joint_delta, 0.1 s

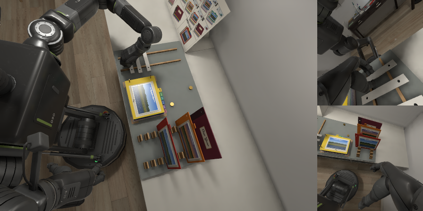R joints 131 64 -72 130 127 -102 84, 251 -189 1104, -43 22 -88, 90 -1 -44, 96, tips 15 -12 123, 23 106 124, 6 106 125, -10 40 66, -22 39 60. L joints 75 71 -74 112 115 -105 -115, 304 325 839, 0 0 -100, 93 36 0, 16, tips 15 -31 124, 24 -63 125, 6 -62 125, -10 -41 59, -21 -40 54. Torso joints 214. Base. Camera 426 -155 1592, 6 33 -94, 99 8 9

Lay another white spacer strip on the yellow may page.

Rt500500500m500500500r500500501l501500500 L514502514497529505551485t501493499i499503499m500503499r500500499l500499499 B500500500
